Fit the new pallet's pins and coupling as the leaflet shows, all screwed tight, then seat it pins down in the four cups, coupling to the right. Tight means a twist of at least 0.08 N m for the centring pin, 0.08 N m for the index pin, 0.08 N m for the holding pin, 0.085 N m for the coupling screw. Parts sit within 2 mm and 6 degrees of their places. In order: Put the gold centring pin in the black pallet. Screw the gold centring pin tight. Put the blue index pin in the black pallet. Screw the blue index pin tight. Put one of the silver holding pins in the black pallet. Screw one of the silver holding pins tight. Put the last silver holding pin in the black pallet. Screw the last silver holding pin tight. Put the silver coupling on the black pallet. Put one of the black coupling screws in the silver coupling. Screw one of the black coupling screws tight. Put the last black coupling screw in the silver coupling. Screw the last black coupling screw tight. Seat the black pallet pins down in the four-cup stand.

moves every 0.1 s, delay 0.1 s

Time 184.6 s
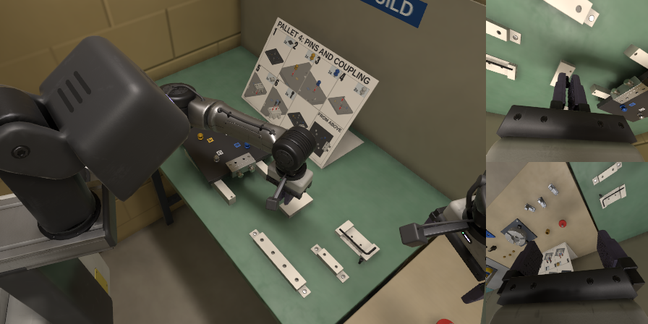C550 R579630306500600500473500596094e539598236 L522688380500600500412500548008e452650421

L465500543500457500500
L466500543500457501500
L465500542500456500500
L466501541500456500500
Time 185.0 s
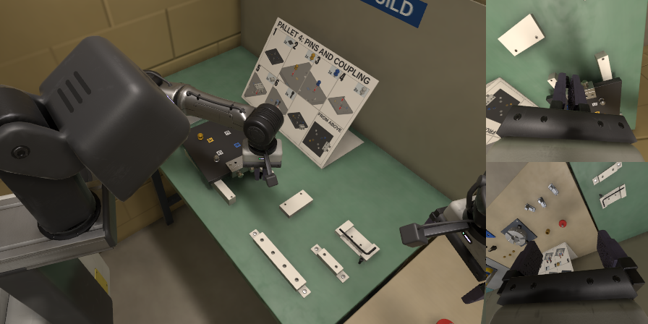C550 R578630306500600500473500596094e539598236 L509688396500600500400500493008e436646427

L470503537500460500500
L475505531500465501500
L481507523500473500500
L486509517500482500500
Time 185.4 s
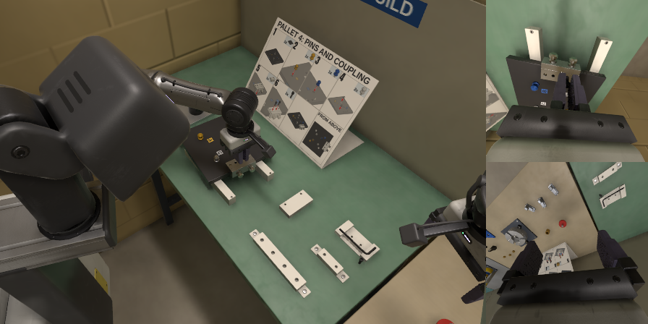C550 R578630306500600500473500596094e539598236 L496689411500600500420500440008e418639430

L492506509501491500500
L497502503
L500500500500500500500
hold
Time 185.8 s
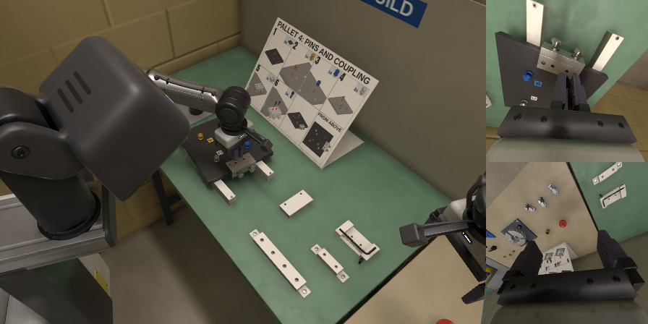C550 R578630306500600500473500596094e539598236 L493692414500600501428501431008e413637430

hold
L501502500
L501505500
L500506499
L500506499
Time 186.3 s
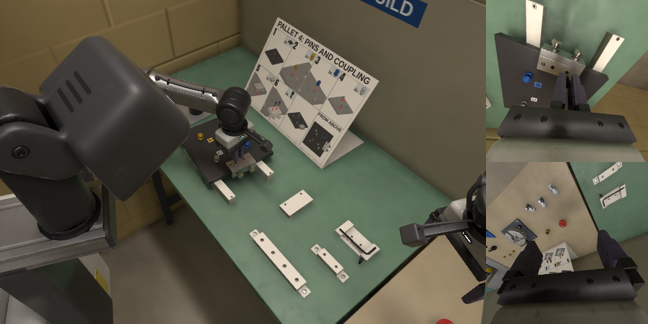C550 R578630306500600500473500596094e539598236 L493693414500600500428500431008e414638430

L501506500
L501506500
L500506500
L499506500
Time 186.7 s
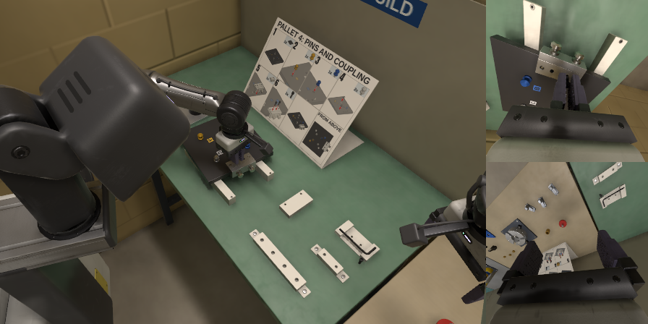C550 R578630306500600500473500596094e539598236 L494695414500600500428500431008e414639430

L500506500
L500506500
L500506500
L500505500
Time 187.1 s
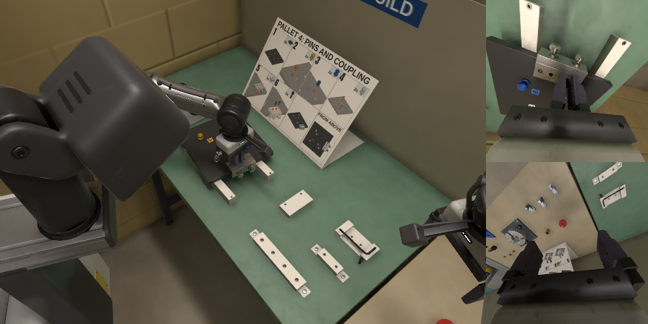C550 R578630306500600500473500596094e539598236 L494698414500600500428500431008e414639430

L500503499
hold
hold
L500501499500524500500
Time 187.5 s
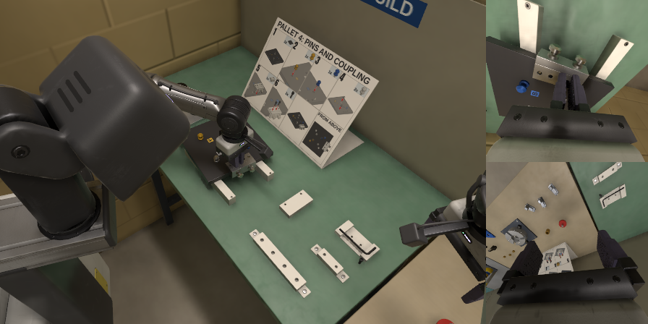C550 R578630306500600500473500596094e539598236 L494699414500600500428500431008e414639430

L500501499500548500500e500495501
L500501499500557500500
L500501499500557500500
L500501499500557500500
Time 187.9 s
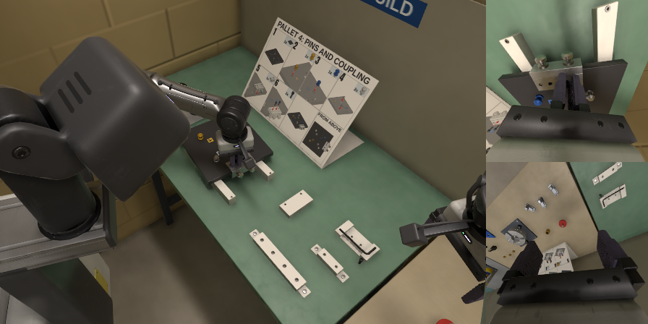C550 R578631306500600500473500596094e539599236 L493699414500600500400500501008e414638430

L500501499500557500500
L501501499500557500500
L501501499500558500500
L501501499500558500500
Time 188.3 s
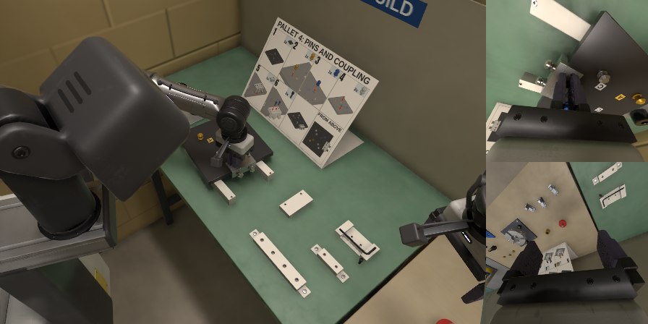C550 R578630306500600500473500596094e539599236 L493699414500600500427500569008e414638430

L501501499500557500500
L501501499500557500500
L501501499500557500500
L501501499500557500500
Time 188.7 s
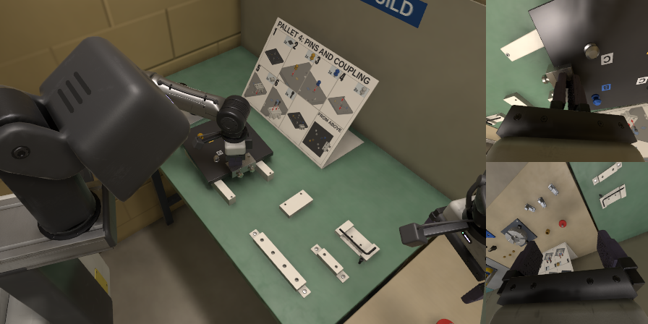C550 R578630306500600500473500596094e539599236 L493699414500600500504500600008e414638430

L501501499500558500500
L501501499500558500500
L501501499500557500500e503498500
L501501498500557500500
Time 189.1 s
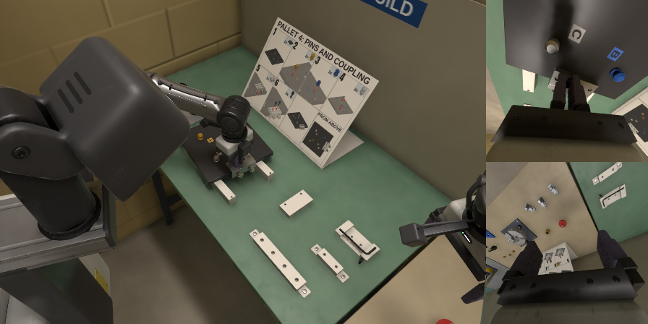C550 R578630306500600500473500596094e539598236 L493699415500600500584500554008e415638430

L501501498500558500500
L501501498500557500500
L500501498500557500500
L500501498500558500500
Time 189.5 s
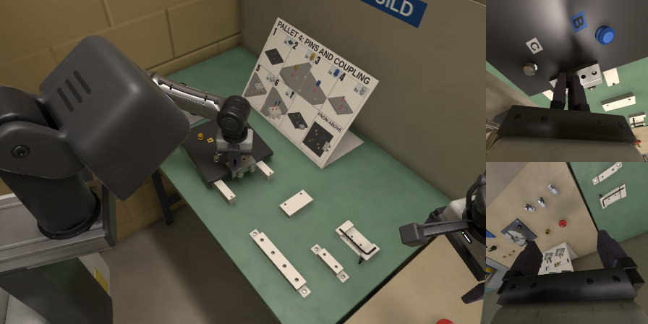C550 R578630306500600500473500596094e539598236 L493699415500600501596500472008e415638430

L500501498500558500500
L500501498500557500500
L500501498500557501500
L500501499500557501500
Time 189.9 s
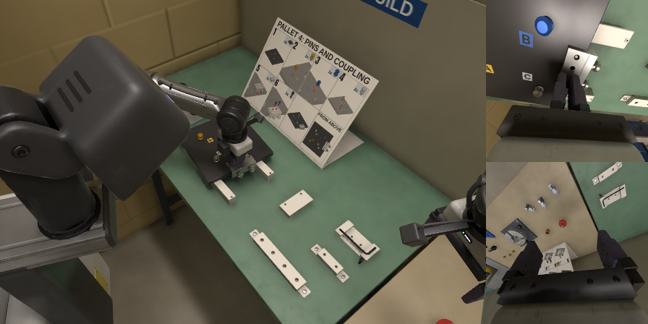C550 R578630306500600500473500596094e539598236 L494699414500600501551500414008e415638430

L500501499499554500500e502498500
L500501499499534500500
hold
hold
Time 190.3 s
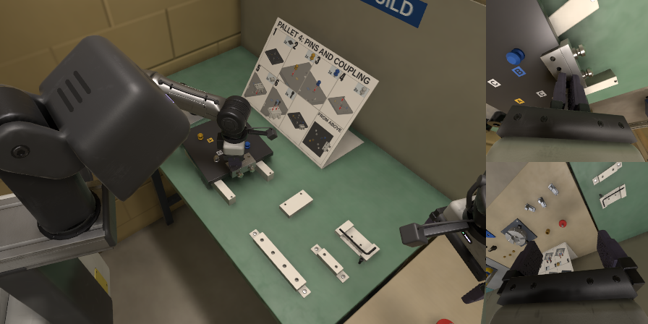C550 R578630306500600500473500596094e539598236 L494699414500600500491500400008e415637430

L500501499500500500500
hold
L500501499500500500510
L500501499500500500507
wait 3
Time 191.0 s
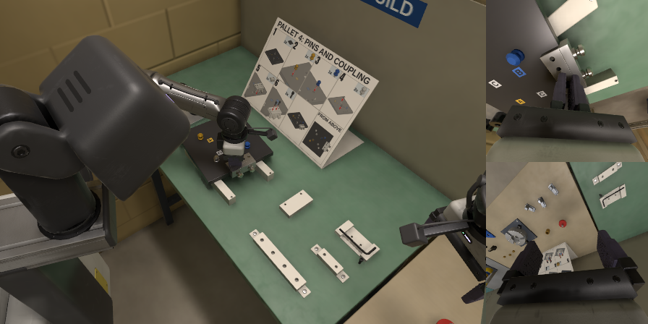C550 R578630306500600500473500596094e539598236 L494699414500600500491500400013e415637430

hold
hold
L500494500
L499490500
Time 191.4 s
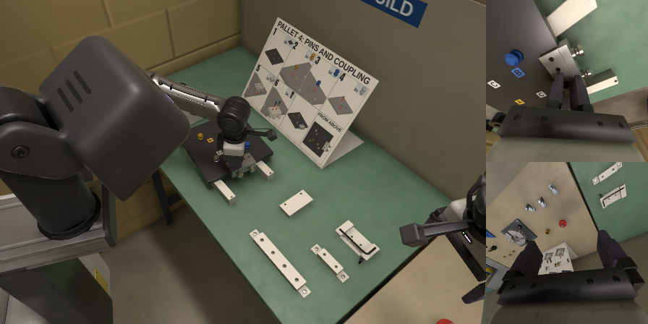C550 R578630306500600500473500596094e539598236 L494699414500600500491500400015e415637430

L500492501
L500497501500496500500
L500499500500477500500
L500500500500456500485
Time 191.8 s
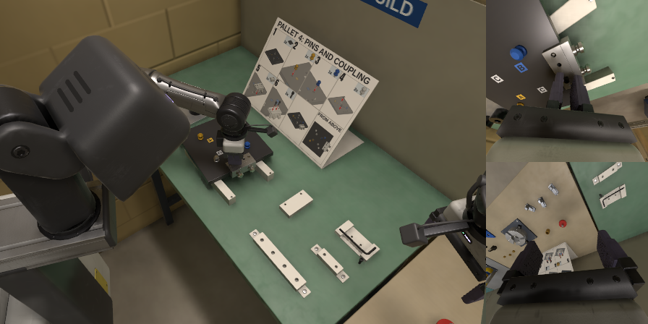C550 R578630306500600500473500596094e539598236 L493696414500600500505500400015e414637430

L500500500500446500500
L500500500500444500500
L500500500500444500500
L500500500500444500500
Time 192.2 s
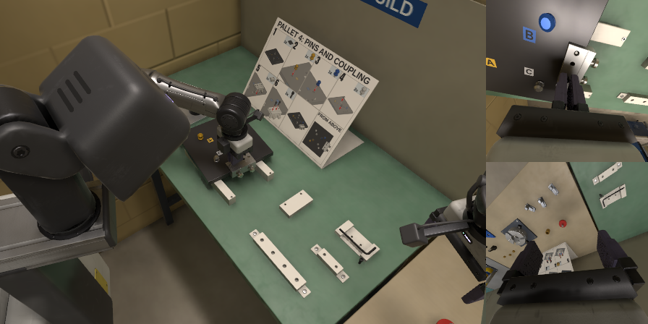C550 R578630306500600500473500596094e539598236 L493696414500600500570500428001e414637430

L500500500500444500500e501499500
L500500500500444500500
L500500500500444500500
L500500500500445500500
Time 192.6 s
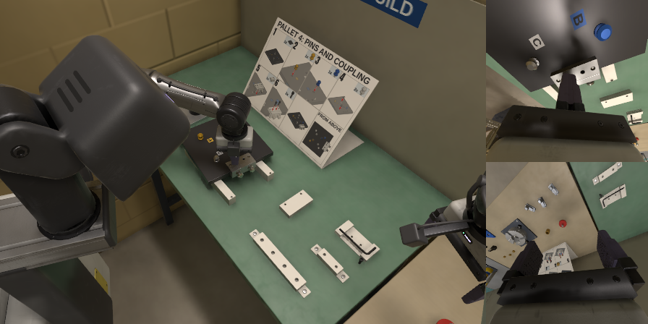C550 R578630306500600500473500596094e539598236 L493696414500600500600500504000e414637430

L500500500500445500500
L500500500500444500500
L500500500500444500500
L500500500500445500500e502499500
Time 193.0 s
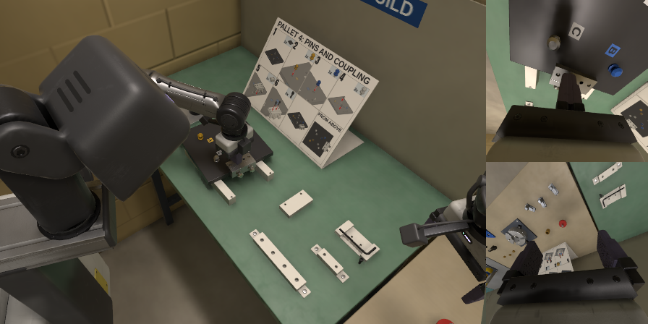C550 R578630306500600500473500596094e539598236 L493696414500600500564500577000e414637430

L500500500500444500500
L500500500500444500500
L500501500500444500500
L500500500500444500500
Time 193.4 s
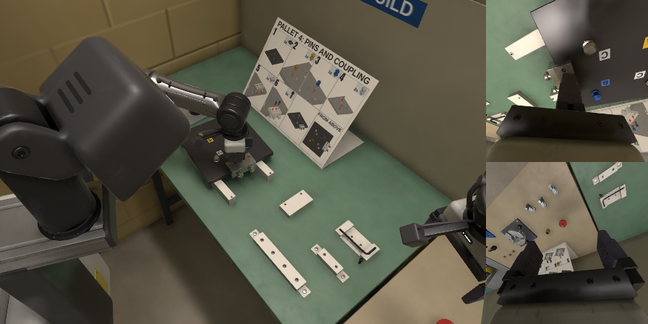C550 R578630306500600500473500596094e539598236 L493696414500600500486500599000e414637430

L500500500500445500500
L500500500500444500500
L500500500500444500500
L500500500500444500500e501498500
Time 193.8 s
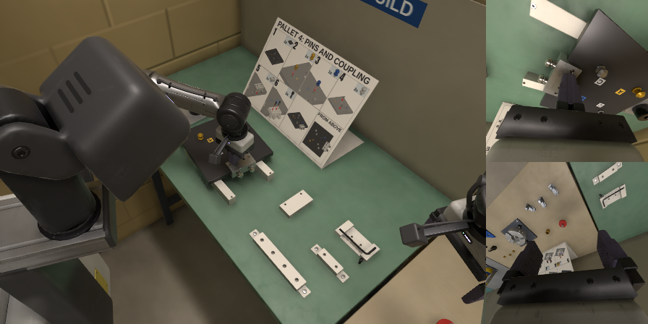C550 R578630306500600500473500596094e539598236 L493696414500600500417500556000e414638430

L500500500500444500500
L501500500500444499500
L500500500500445500500
L500500500500445500500
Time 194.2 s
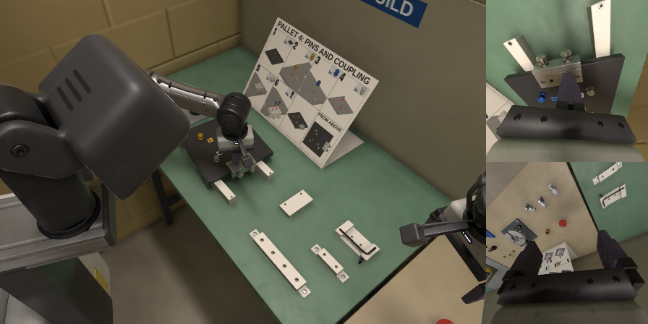C550 R578630306500600500473500596094e539598236 L494696414500600500403500476000e414638430

L500500500500444500500
L500501499500448500500
L500504499500467500500
L500506500
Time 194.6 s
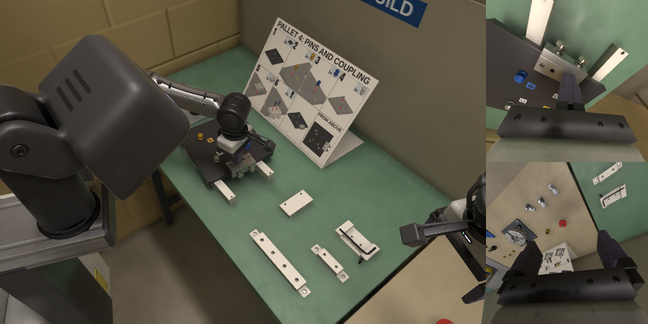C550 R578630306500600500473500596094e539598236 L493697414500600500447500415000e414638430

L500505501
L500507501500504500500
L500507500500525500500
L500507500500547500500
